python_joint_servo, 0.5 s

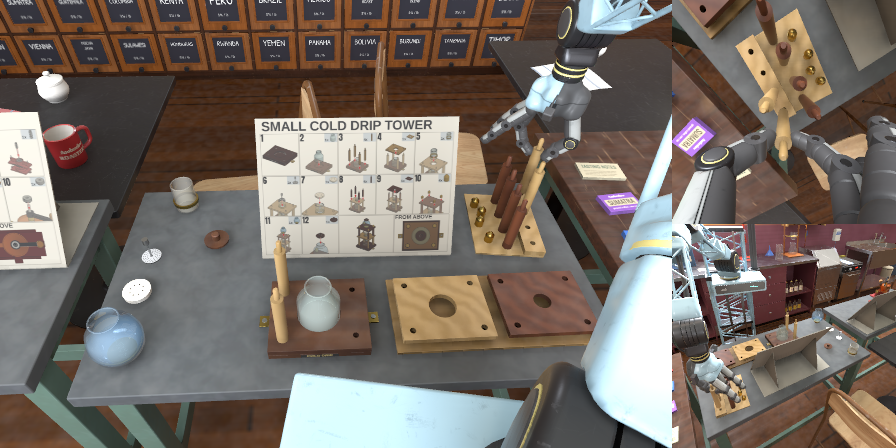R joints 27 56 24 77 -25 53 -59, 846 -180 168, 0 0 -100, 47 88 0, 15, tips 0 -21 175, 30 111 168, 0 17 177, -30 110 168. Torso joints 542. Camera -33 167 765, 70 9 -71, 13 -99 1
arm.servo_j([0.471, 0.969, 0.420, 1.339, -0.435, 0.925, -1.027])
arm.gripper.move(0.015)
arm.move_thumb(0.000, -0.021, 0.175)
arm.move_index(0.030, 0.111, 0.168)
arm.move_middle(0.000, 0.017, 0.177)
arm.move_ring(-0.030, 0.110, 0.168)
torso.move(0.542)

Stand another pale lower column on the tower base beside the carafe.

arm.servo_j([0.499, 0.838, 0.474, 1.322, -0.396, 1.077, -1.048])
arm.gripper.move(0.000)
arm.move_thumb(0.000, -0.001, 0.166)
arm.move_index(0.030, 0.101, 0.174)
arm.move_middle(0.000, -0.014, 0.161)
arm.move_ring(-0.030, 0.096, 0.175)
